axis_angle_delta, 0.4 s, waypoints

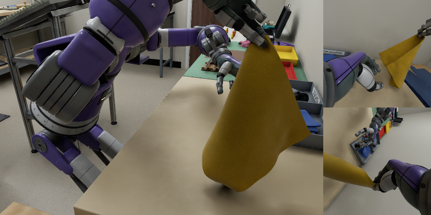R 552 -243 345, 76 -26 -59, 20 97 -16, 0, tips 13 40 125, 21 51 126, 6 49 125, -10 43 56. L 494 -65 163, -11 -84 -53, -99 14 -3, 30, tips 15 -25 124, 24 -69 125, 6 -69 125, -10 -40 66. Base. Camera 544 -778 455, -30 84 -45, 94 33 0

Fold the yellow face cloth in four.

right position: 0.0 -0.2 3.4; rotation: -0.20 -0.53 0.82 13.4; gripper: 0.0; thumb: 0.5 3.2 -1.6; index: -0.2 -1.7 -0.8; middle: -0.1 -1.4 -0.8; ring: 0.0 0.0 0.0
left position: -0.4 -0.4 -0.2; rotation: -0.86 0.30 0.42 6.2; thumb: 0.0 0.0 0.0; index: 0.0 0.0 0.0; middle: 0.0 0.0 0.0; ring: 0.0 0.0 0.0
